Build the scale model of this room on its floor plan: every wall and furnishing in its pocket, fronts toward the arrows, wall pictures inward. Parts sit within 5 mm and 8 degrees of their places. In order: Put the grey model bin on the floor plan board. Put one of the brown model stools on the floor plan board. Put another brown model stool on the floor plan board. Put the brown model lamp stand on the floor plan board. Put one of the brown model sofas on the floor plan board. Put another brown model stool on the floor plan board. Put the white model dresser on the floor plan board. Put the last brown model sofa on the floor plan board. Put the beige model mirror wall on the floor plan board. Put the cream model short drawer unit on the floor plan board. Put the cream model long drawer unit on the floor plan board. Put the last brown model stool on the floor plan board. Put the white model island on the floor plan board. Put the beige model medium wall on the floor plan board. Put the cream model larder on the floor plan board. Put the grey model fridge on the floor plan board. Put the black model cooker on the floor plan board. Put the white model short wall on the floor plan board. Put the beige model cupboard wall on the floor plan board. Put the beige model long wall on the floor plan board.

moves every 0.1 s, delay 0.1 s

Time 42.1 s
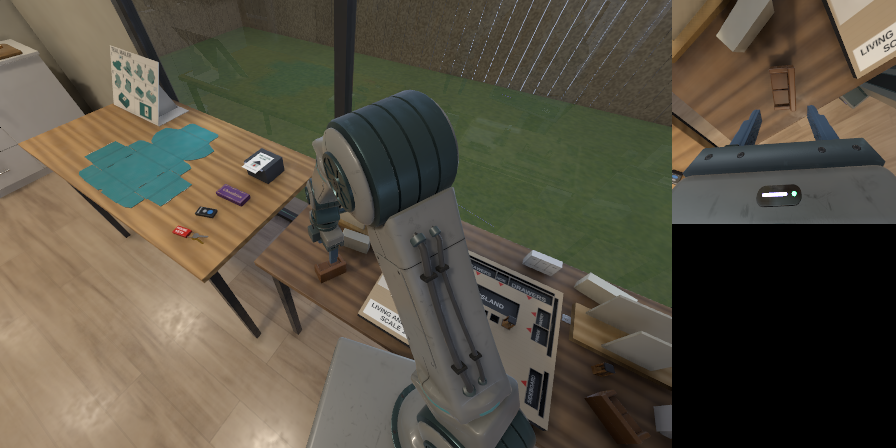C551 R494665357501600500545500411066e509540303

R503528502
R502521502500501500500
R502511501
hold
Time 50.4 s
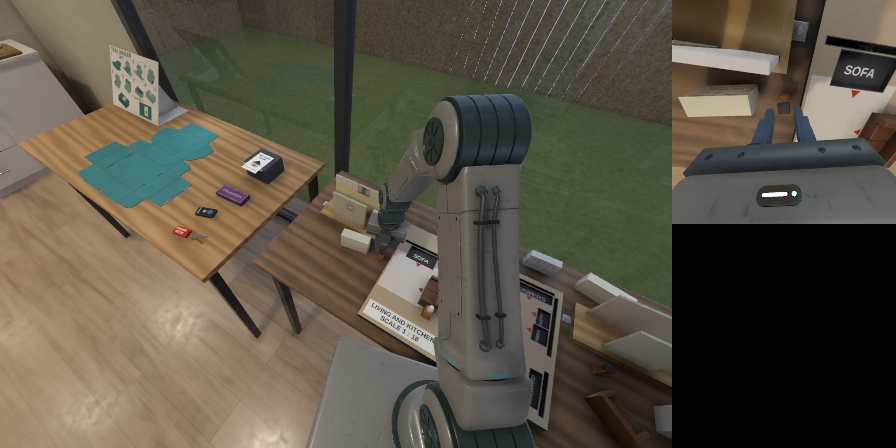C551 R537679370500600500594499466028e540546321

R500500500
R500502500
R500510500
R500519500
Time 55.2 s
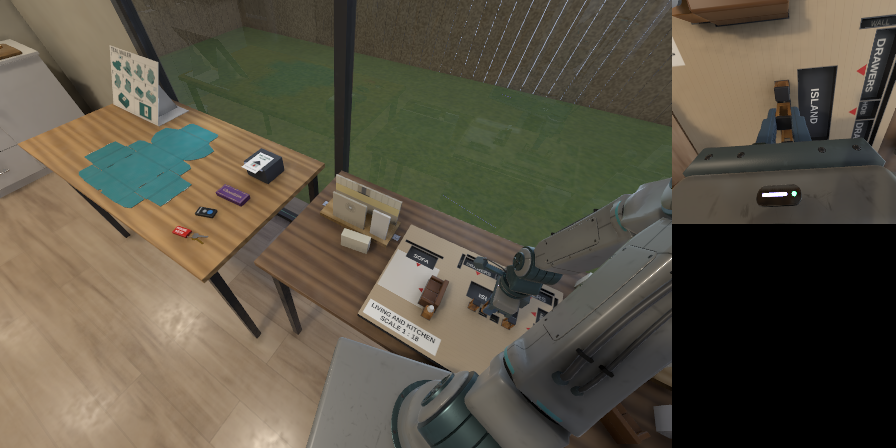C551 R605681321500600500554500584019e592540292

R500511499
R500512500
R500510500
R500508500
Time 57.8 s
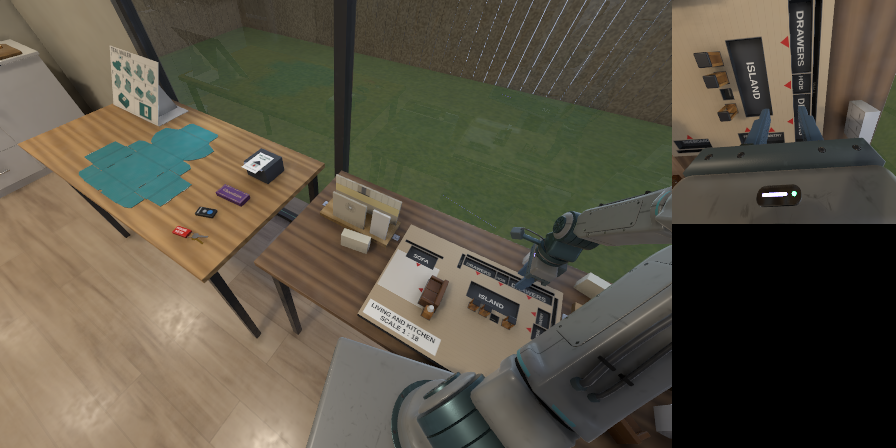C551 R635673341500600499554501584040e605549290

R549505532
R549505532
R546505531501499499500
R541505528501499499503
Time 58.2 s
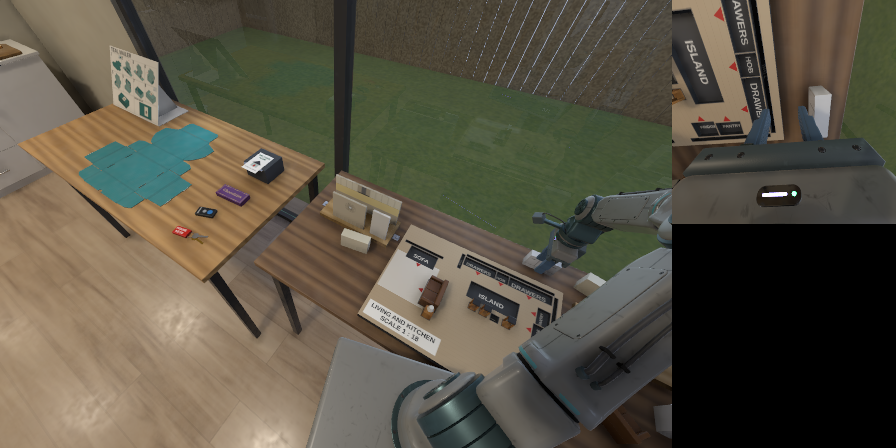C551 R656675354500600499554501584040e614565296

R531504520
R520503513
R509502506
hold
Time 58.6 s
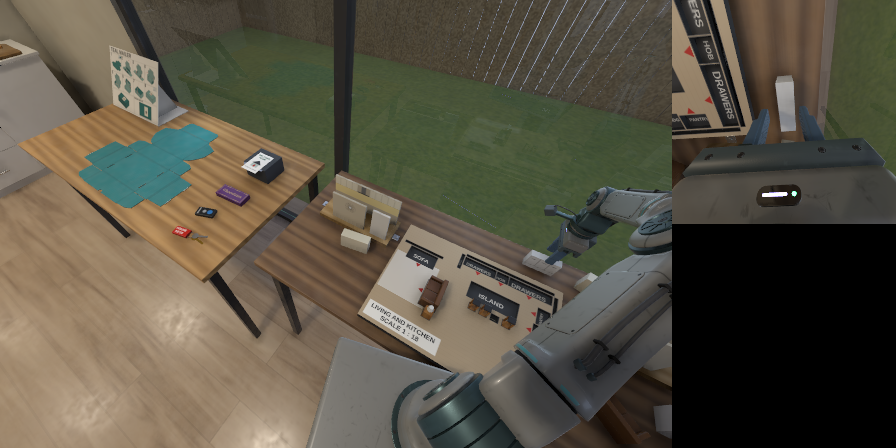C551 R665676360500600499553501585043e618574300

R500500500
hold
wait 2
R500507500
R500516501
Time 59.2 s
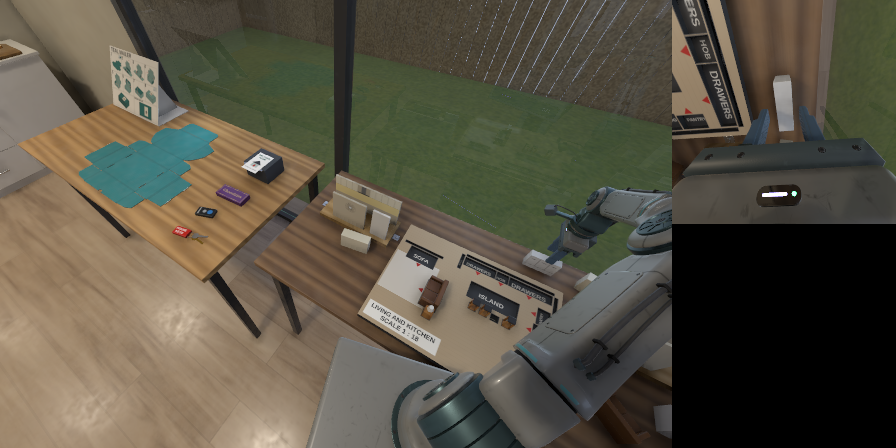C551 R665677360501600500553500585043e618574301

R500523501
R500525500
R500522499
R500517500
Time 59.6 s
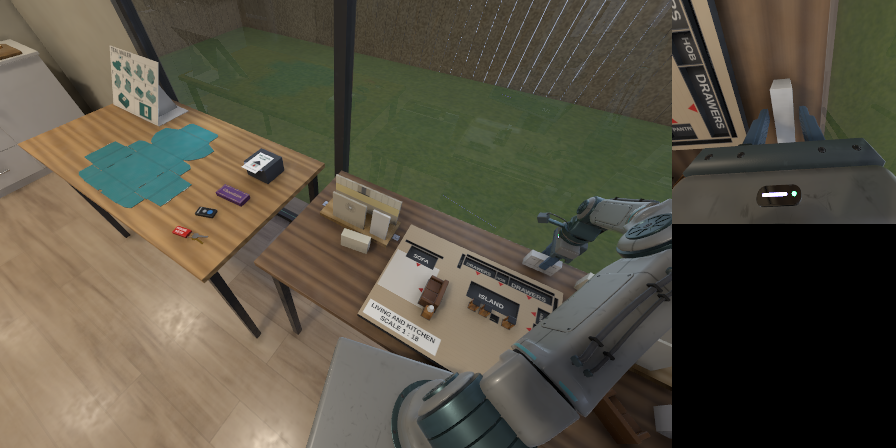C551 R665687360500600499553500585043e620580302

R500510500
R500505500
R500502500
hold
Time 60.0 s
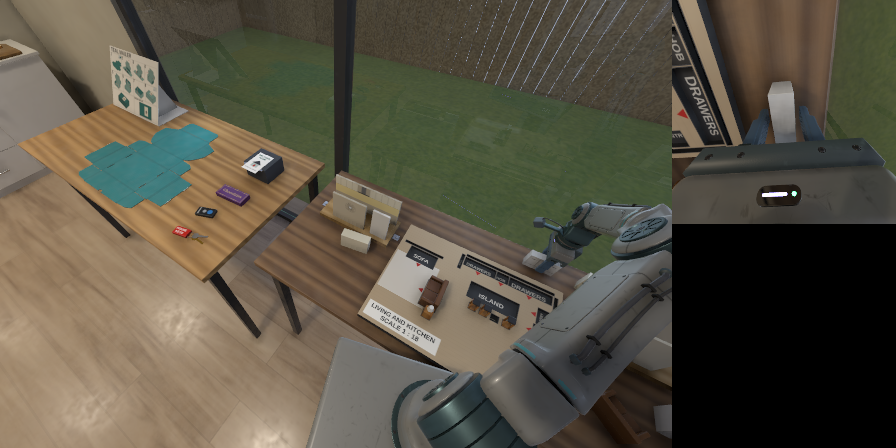C551 R665690360501600500553500585043e620582303

R500500500500500500470
hold
hold
hold
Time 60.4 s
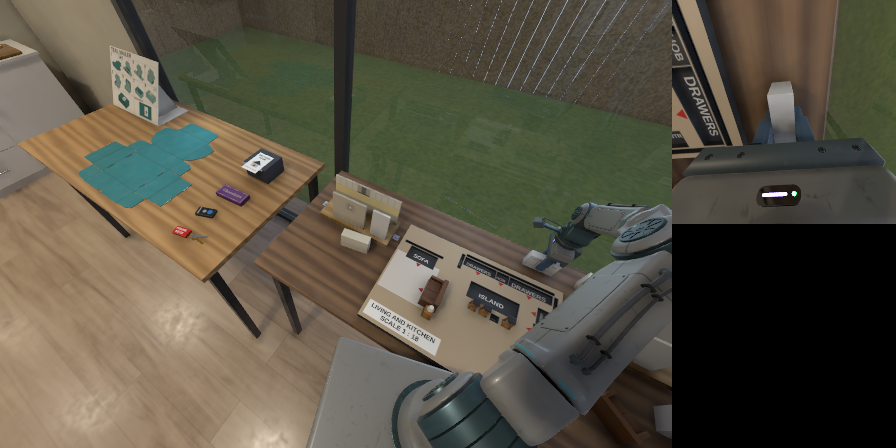C551 R665690360501600499553500585025e620582303

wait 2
R496492494500503500500
R491483485500508500500
R484474470500515500500
R478470458500522500500
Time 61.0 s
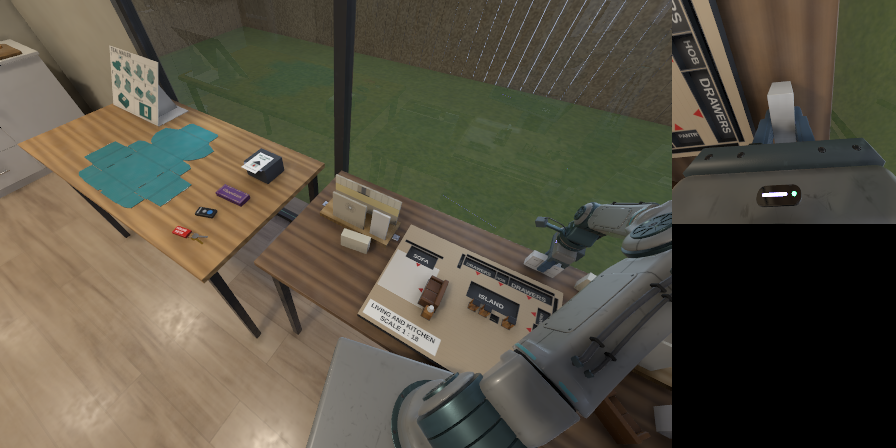C551 R663686356501600500560500580025e619577301

R474473449500527501500
R470479445499529501500
R470487443499530501500
R470492444499530501500
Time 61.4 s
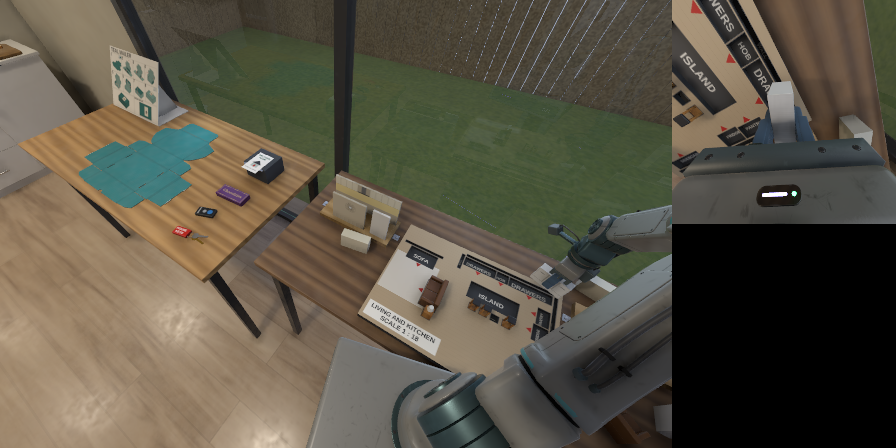C551 R650675332501600500589500546025e609552288

R470497443500529501500
R471501443500529500500
R471504444499530500500
R471506444499530501500
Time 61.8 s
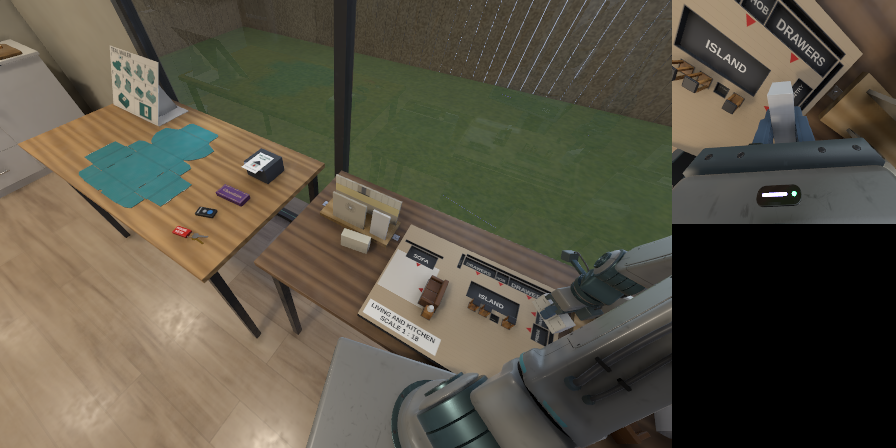C551 R637675308501600500600499505025e601541281

R471508444500529501500
R471509444500529500500
R472509447499528500500
R475509453499525500500
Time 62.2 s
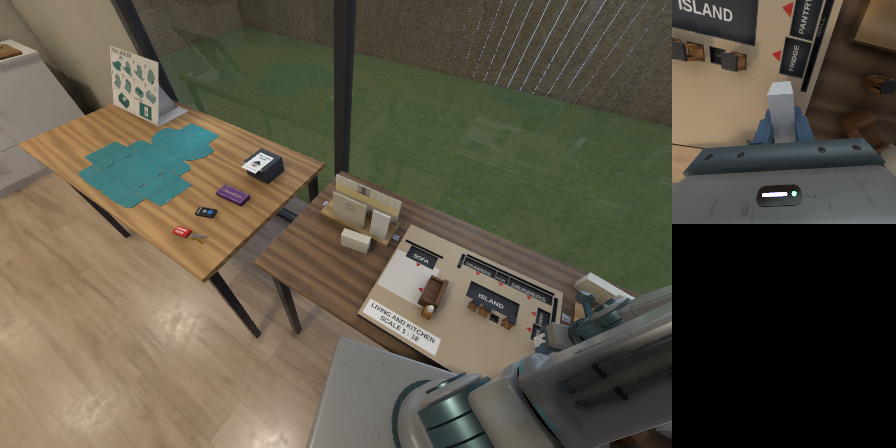C551 R625679285500600500593500463025e598537274

R482508465500518500500
R489506478500511500500
R494503490500505501500
R498501497
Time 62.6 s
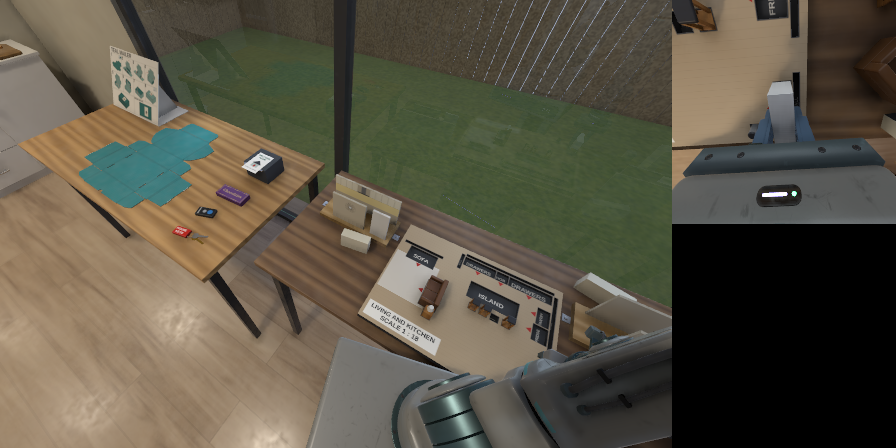C551 R619681274500600500584500446025e600537269

hold
hold
R500505501
R500510500
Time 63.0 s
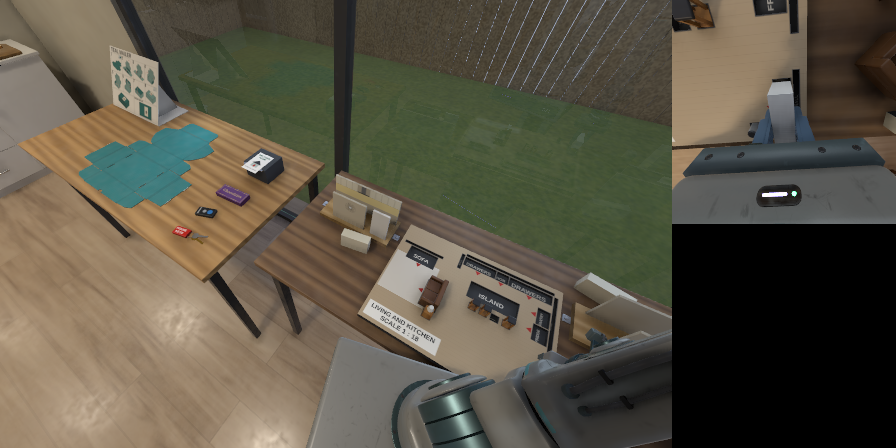C551 R619682274500600500584500446025e601538269

R500512500
R501510500
R500508500
R500506500
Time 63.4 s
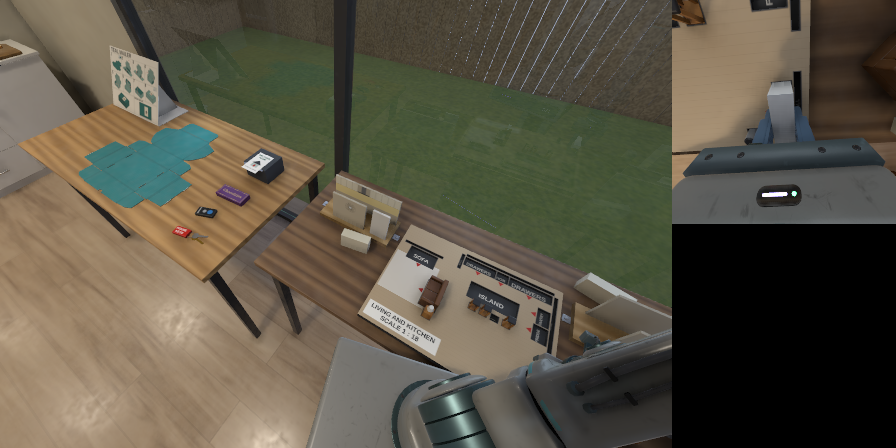C551 R619687274500600500584500446025e605541270

hold
hold
hold
R500500500500500500510
R500500500500500500507
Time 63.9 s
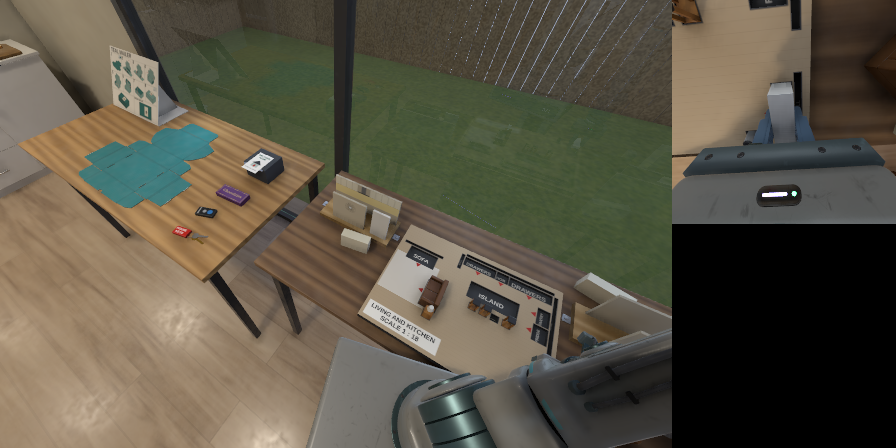C551 R619687274500600500584500446033e606542271

hold
hold
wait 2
R500491500
R500480500
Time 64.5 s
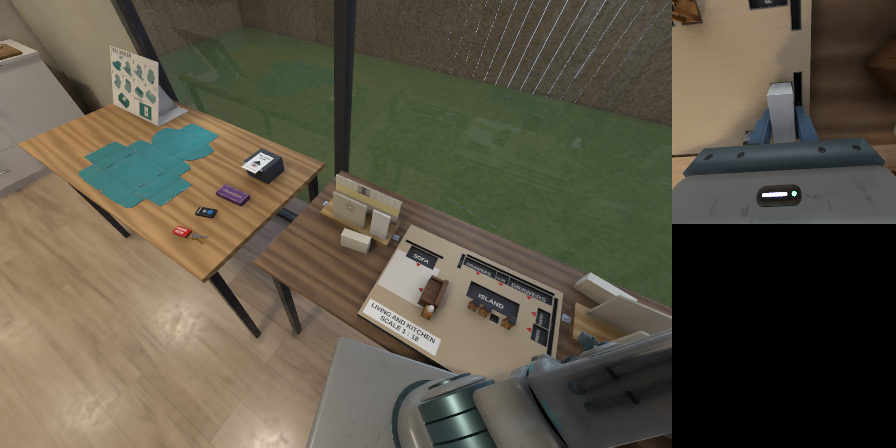C551 R619687274500600500584500446032e604541270

R500471500
R501469500
R507474498500496500500
R515481494500491500500
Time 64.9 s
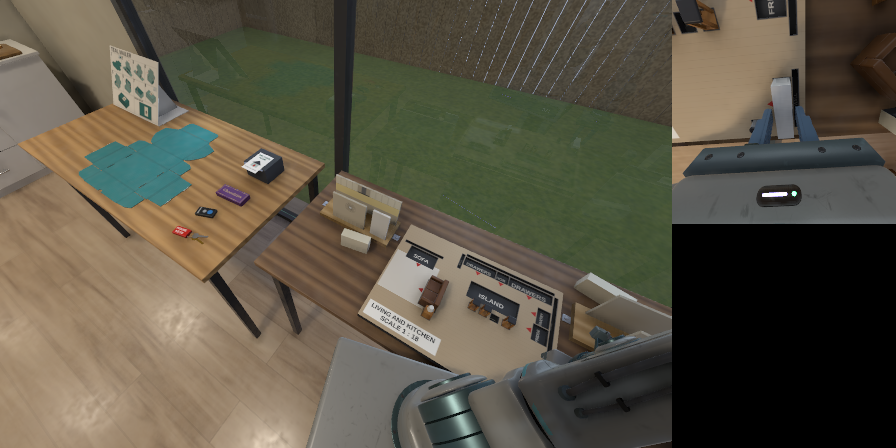C551 R620675274500600500584500446032e593532266

R530489489500482500500
R543495485500474500518
R553501483500469500500
R556505481500467500526
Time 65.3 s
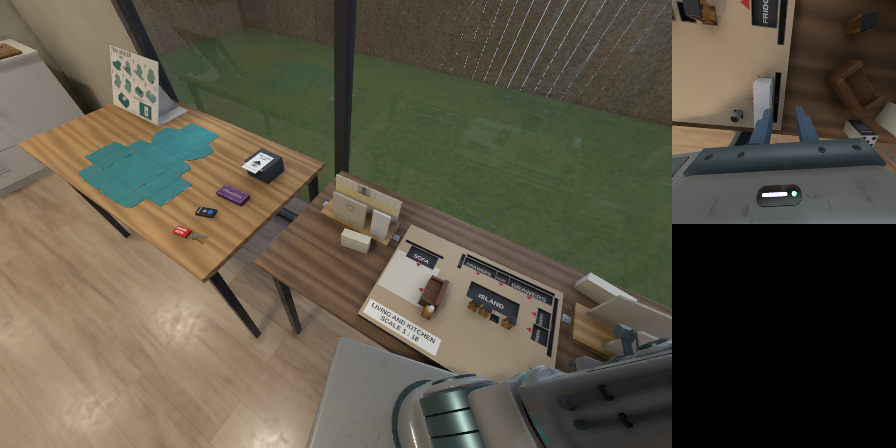C551 R634671269500600500596500473051e598534258

R554508481500468500500
R549509483500470499500
R537508488500478499500
R523507492500486499500
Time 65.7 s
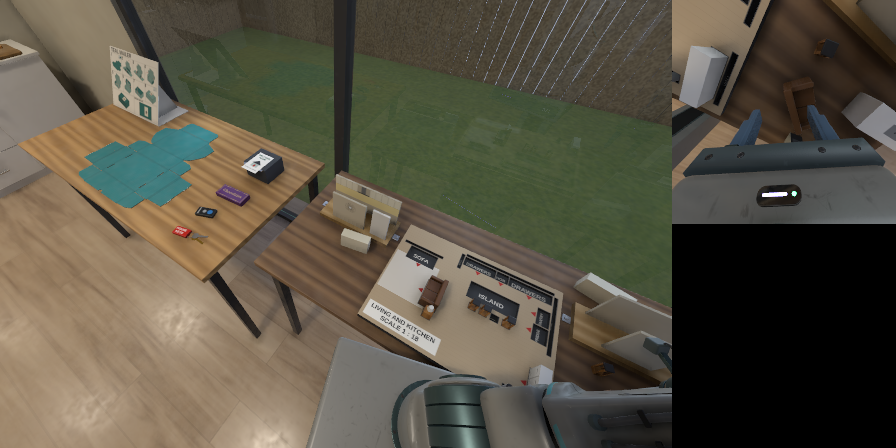C551 R655675262499600500598501518066e609543248

R510504496
hold
R500500500500500500500
hold
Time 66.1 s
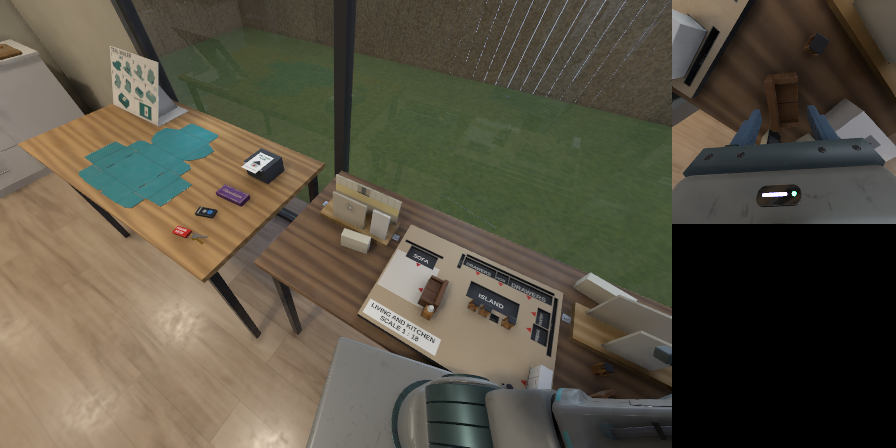C551 R659676260500600500596500526066e611545247

hold
R500508501
R500516501
R500523500
R500524500
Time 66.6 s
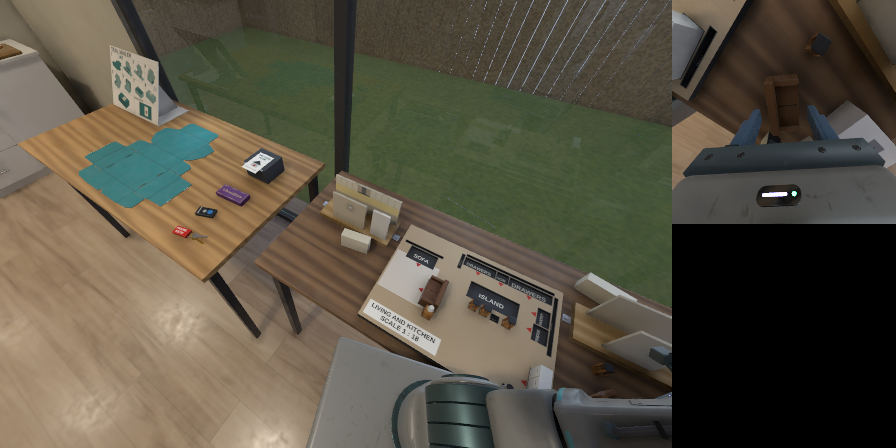C551 R659679260500600500596500526066e613547247

R500522500
R500517500
R500511500
R500505500
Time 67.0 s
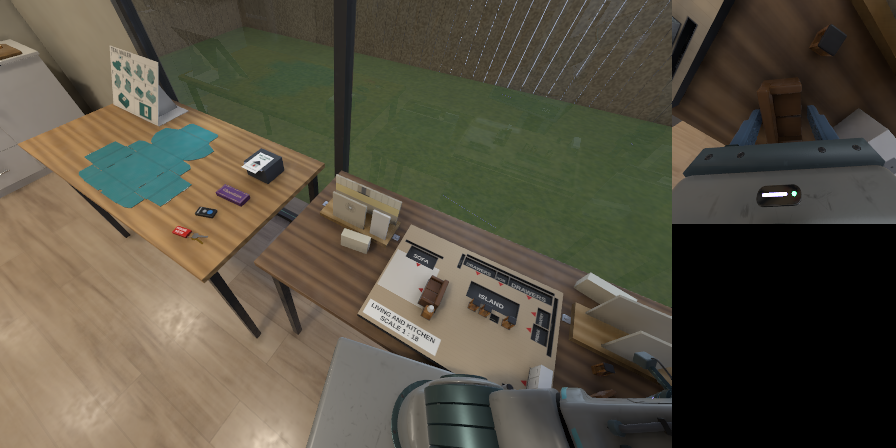C551 R659689260499600500596501526066e619554248

hold
hold
R500500500500500500471
hold
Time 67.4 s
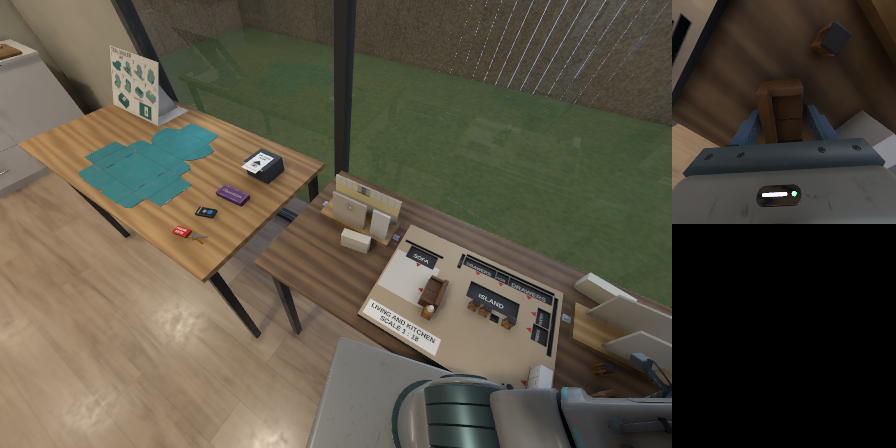C551 R659690260500600500596500526065e619554248

hold
hold
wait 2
R495492506500504500500
R488483514500509500500
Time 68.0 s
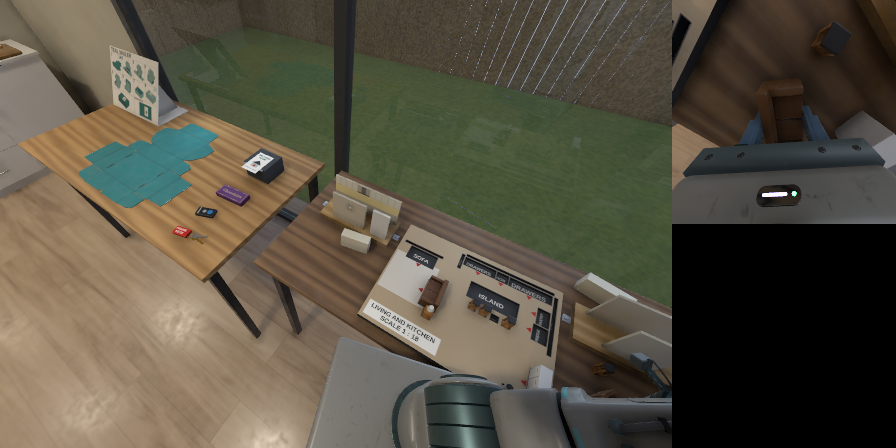C551 R659690260500600500597500526050e618553249

R477474527500516500500
R468469537500523500500
R462468545499528501500
R459469549500531501500
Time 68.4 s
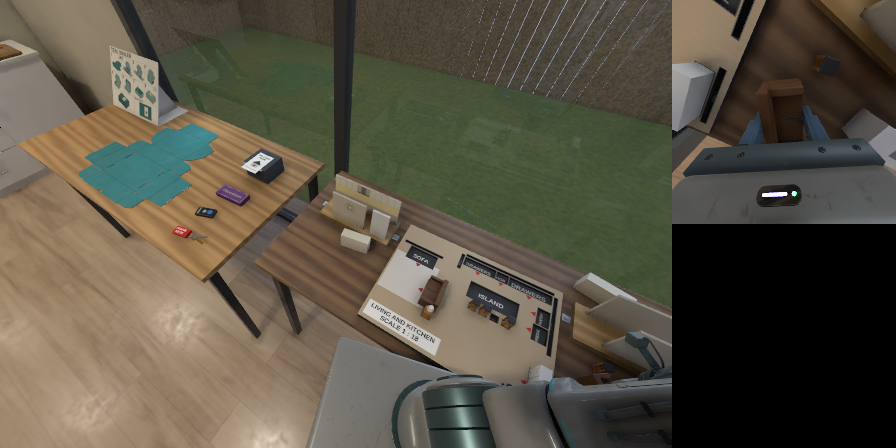C551 R651680270500600500600500504050e610544257

R458471550500532501500
R458473549500532501500
R458478550500532500500
R459483550500532500500
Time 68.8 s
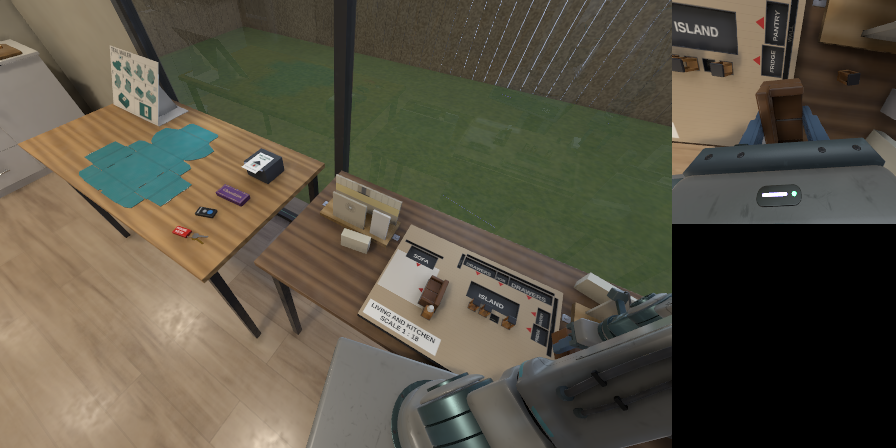C551 R632667294500600500589500454050e589532276

R459489550500532501500
R459493549500532501500
R459498549500532500500
R459501550501532500500
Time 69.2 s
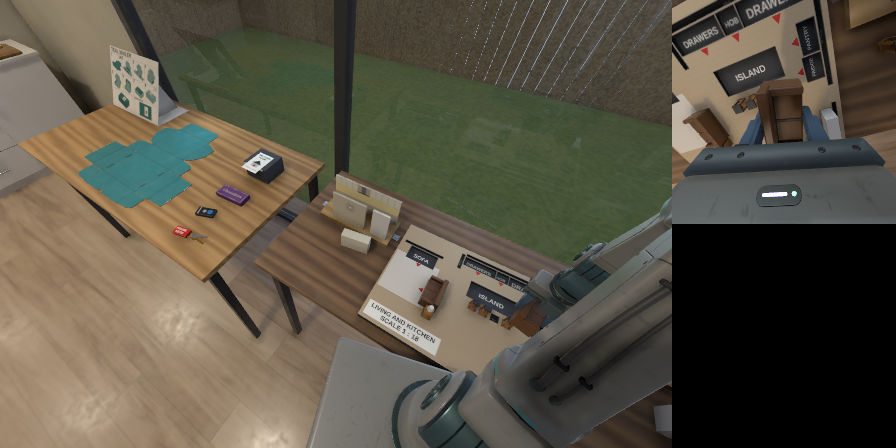C551 R614663315500600500558500419050e575530288

R459505550501532500500
R460508549500532500500
R459512549500532500500
R459514549500532500500
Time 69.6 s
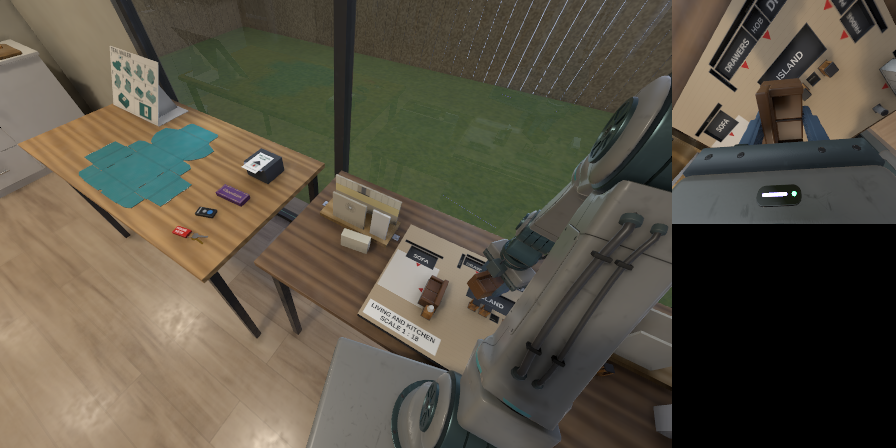C551 R597665336500600500516500401050e564533302

R459518548500532500500
R460521547501531500500
R462522545501530500500
R465522540500527500500
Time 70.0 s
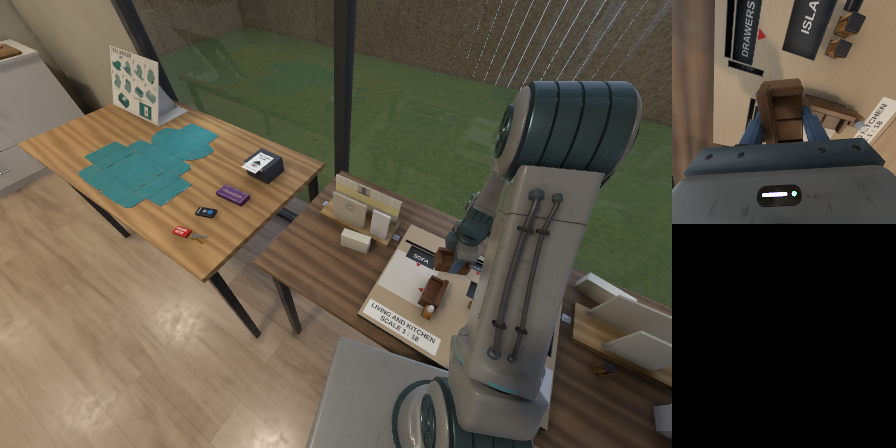C551 R580673356501600500470500405050e551543317

R474520530500520500500
R484516519501513500500
R493508508
R498503502500502500500
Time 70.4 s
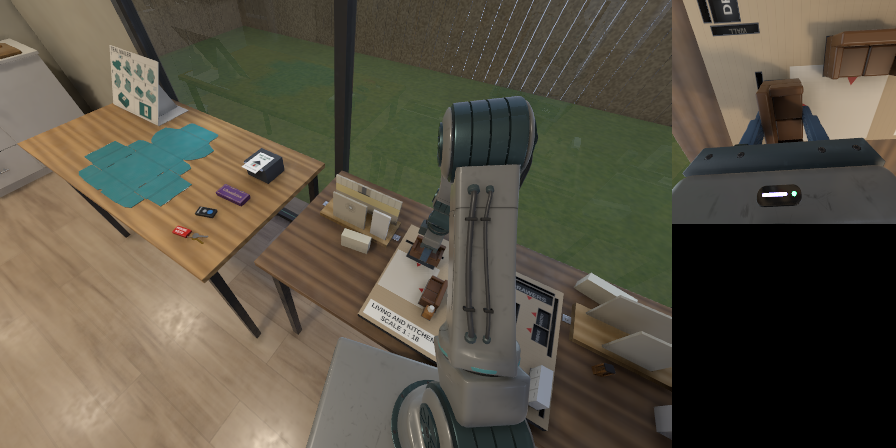C551 R571681368501600500446500416050e544550325

hold
R501499500500500500500
R501500500
R501505499
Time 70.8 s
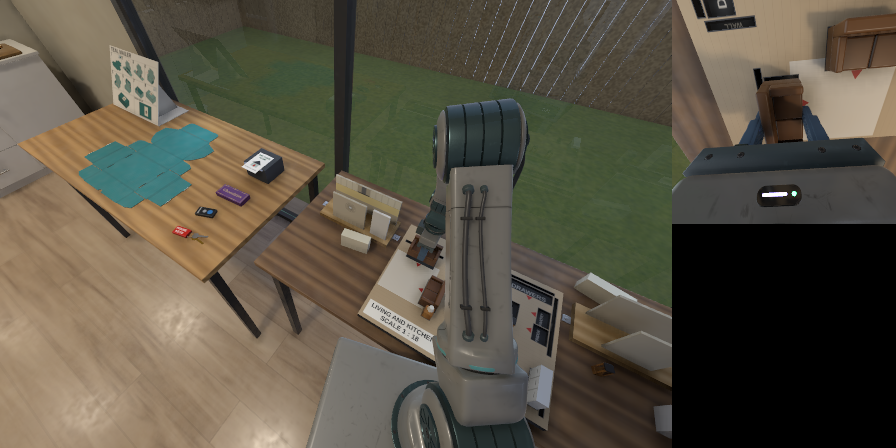C551 R571681368501600500446500416050e544550325

R500510499
R500511499
R500510500
R500508500
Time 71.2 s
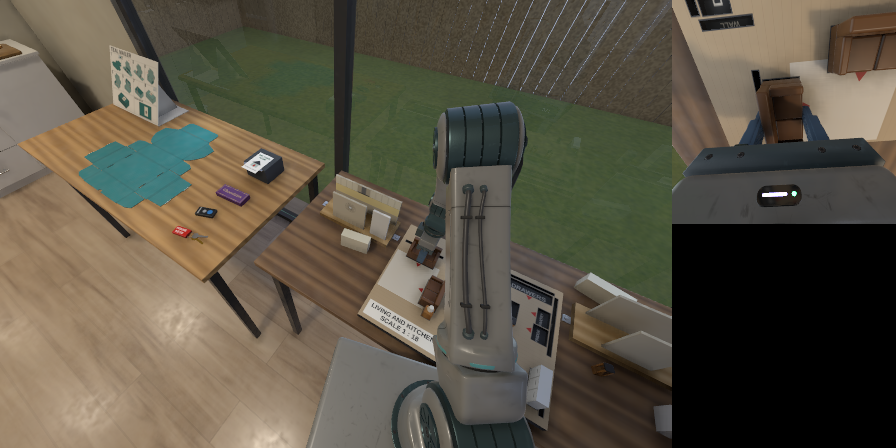C551 R571685368501600500446500416050e545553327

R500506500
R500503500
hold
hold
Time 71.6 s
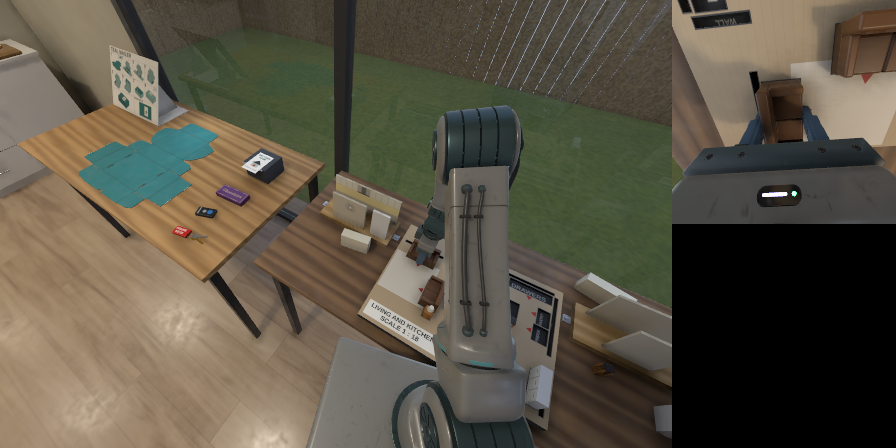C551 R571687368501600500446500416050e545554328

R500500500500500500510
R500500500500500500506
hold
hold
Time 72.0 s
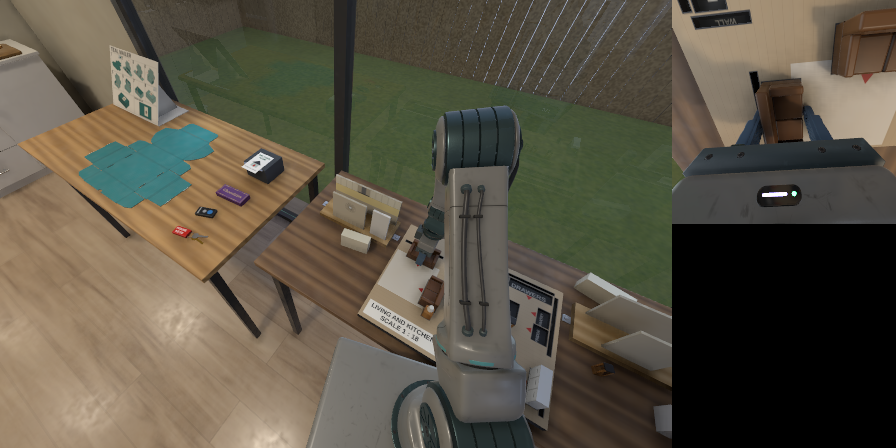C551 R571687368501600500446500416056e545554328

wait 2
R500491500
R500481500
R499472500
R496468502
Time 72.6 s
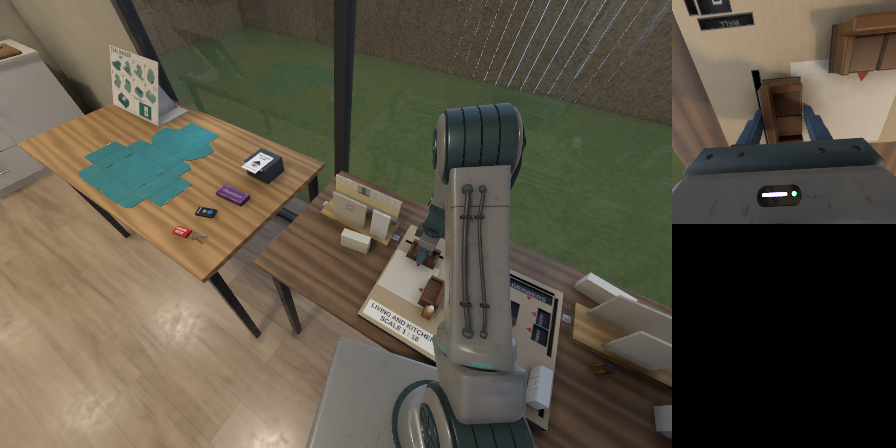C551 R571682368501600500446500416056e543550325

R486465509
R475464517
R464464524500500500500
R456466529500500500487
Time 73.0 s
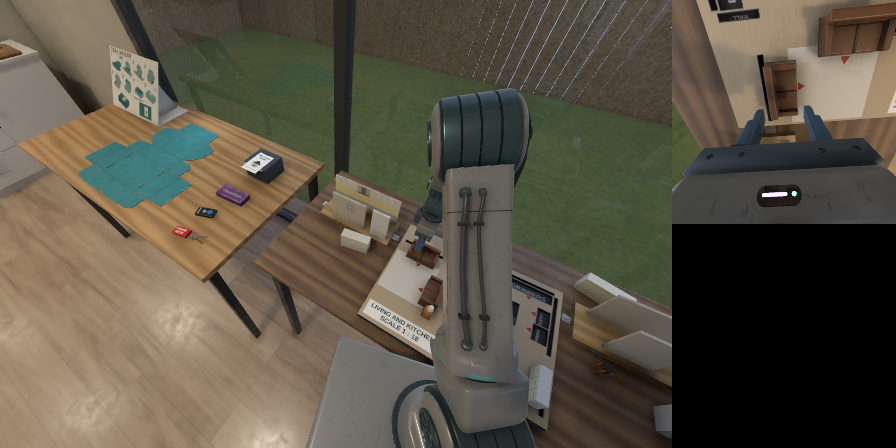C551 R563667373501600500446500416056e535544318

R452470531
R451475532500500500483
R452482532
R451488531500500500493
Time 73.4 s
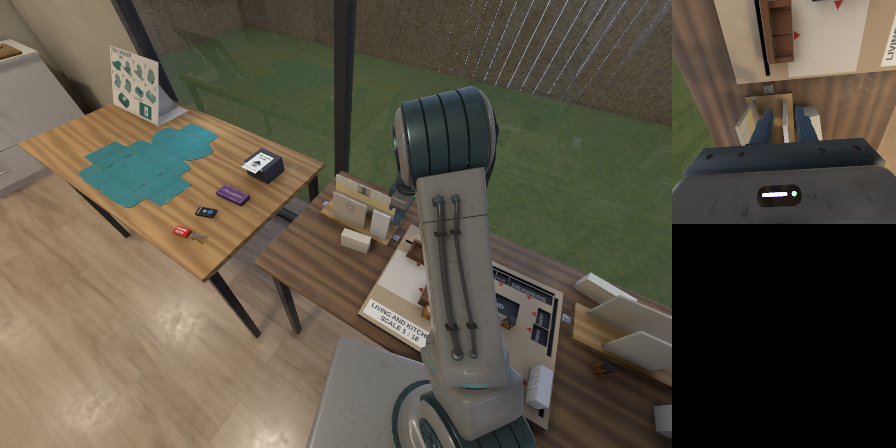C551 R543655386501600500446500416031e525545317

R451495531
R452500531
R455504530
R459505527
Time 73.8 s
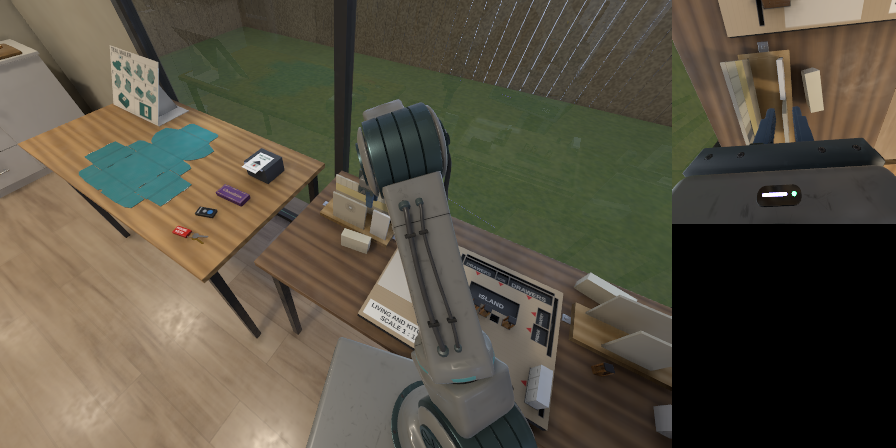C551 R525653398501600500446501416024e518552321

R469506520
R481505512
R492503506
hold
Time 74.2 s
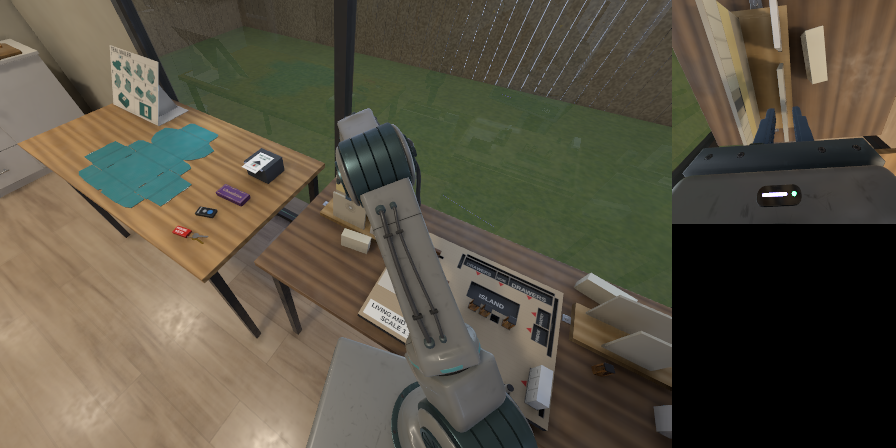C551 R511656407501600500446501416024e512561326

hold
hold
hold
hold
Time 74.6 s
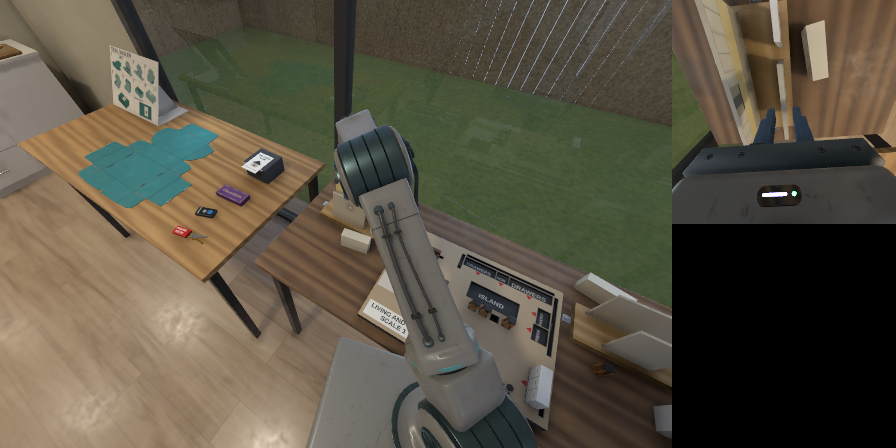C551 R511656407501600500446501416024e512561326

R501500500
hold
R501500500
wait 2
R501508500
R501517500
R500526500
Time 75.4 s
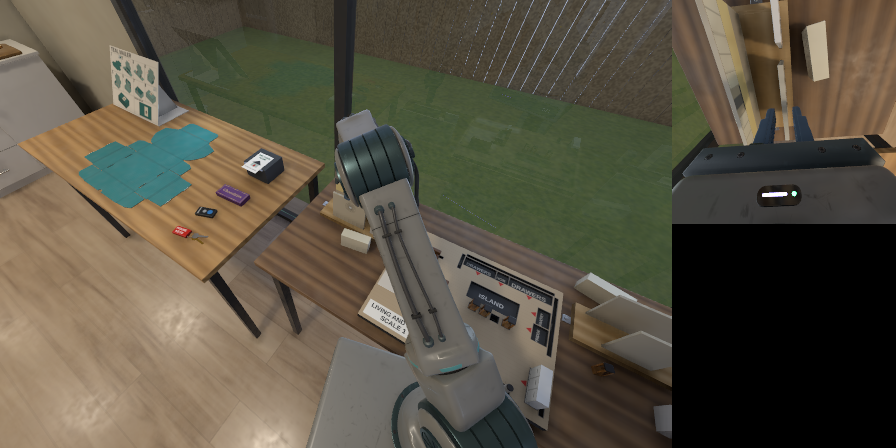C551 R512658407501600500446501416024e512563328

R500528500
R500525500
R500518500
R500511500
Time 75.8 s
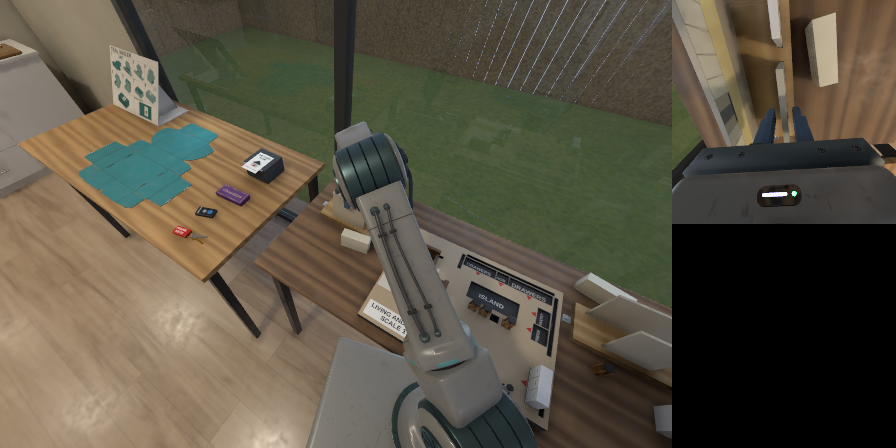C551 R512669407501600500446501416024e511568330

R500506500
hold
hold
R500500499500500500476
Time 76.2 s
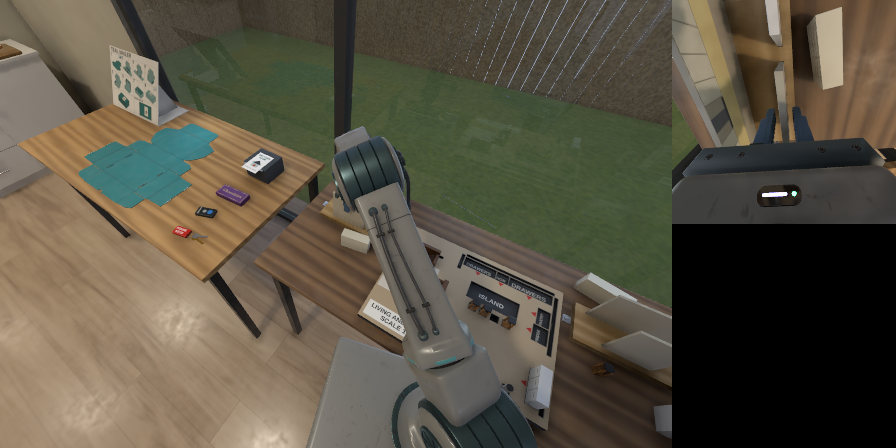C551 R511671407501600500446501416024e511568331

hold
R500500500
hold
hold
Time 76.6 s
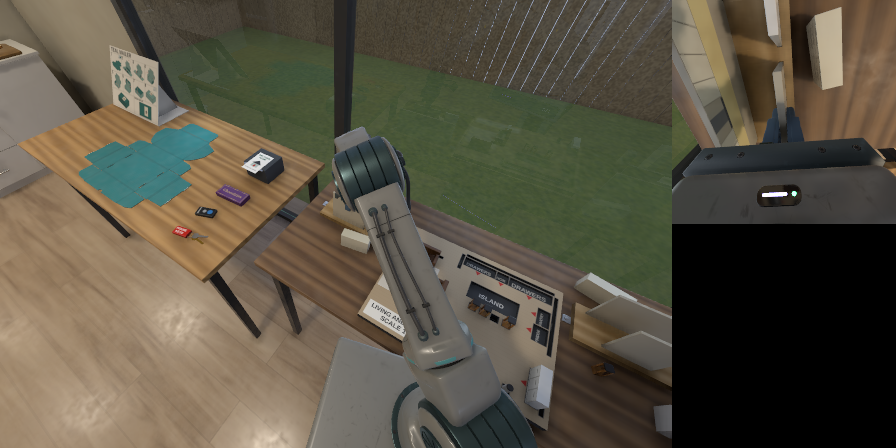C551 R511671407501600500446501416007e511568331

hold
R500492500
R500482500
R500468500
R501457500
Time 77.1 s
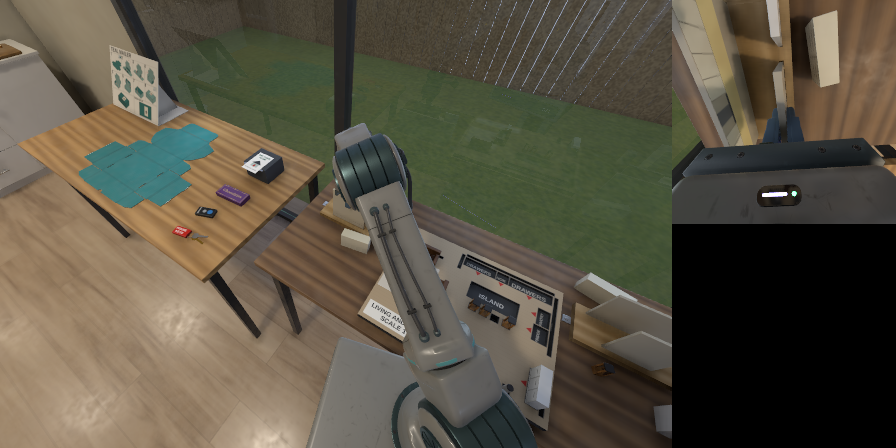C551 R511664407501600500446501416007e512565329

R501449500
R501446499
R507447496
R515452492
